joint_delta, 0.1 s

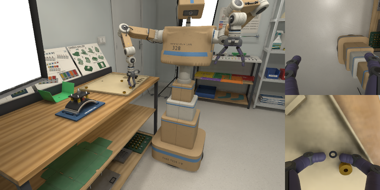R joints -67 131 25 116 -41 -6 88, 303 -390 7, 0 0 -100, 53 85 0, 24, tips 0 -20 131, 0 20 131. L joints 144 35 -134 100 -75 39 -126, 389 333 285, 0 0 -100, 0 -100 0, 126, tips 0 75 146, 0 -74 147. Torso joints 500. Base. Camera 1482 299 485, -83 -41 -38, -44 90 -2

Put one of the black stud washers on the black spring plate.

R498510492495512502503499i500500500 L499501500501501499501500 T501 B500500500
